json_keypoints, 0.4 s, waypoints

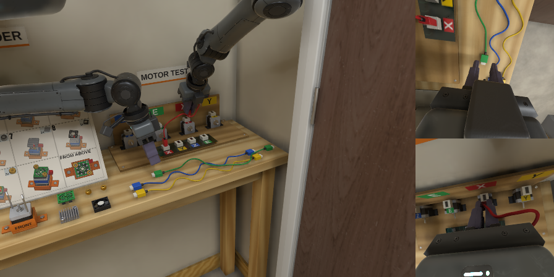R 553 -215 107, 42 32 -85, 61 -79 0, 11. L 272 -172 65, 12 -18 -98, -83 -56 0, 27. Base. Camera -428 -457 479, 88 16 -44, 16 -99 -2
{"right": {"points": [502.5, -254.2, 208.3, 543.6, -203.0, 106.7, 562.5, -227.4, 106.7]}, "left": {"points": [257.6, -151.0, 182.7, 252.5, -185.2, 65.5, 291.3, -159.0, 65.5]}, "base": [0.0, 0.0, 0.000]}

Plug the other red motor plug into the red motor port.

{"right": {"points": [519.9, -239.9, 203.1, 564.5, -192.8, 101.6, 576.7, -208.6, 101.6]}, "left": {"points": [257.6, -149.0, 182.4, 252.8, -184.9, 65.7, 291.5, -158.6, 65.4]}, "base": [-0.3, -0.3, 0.000]}
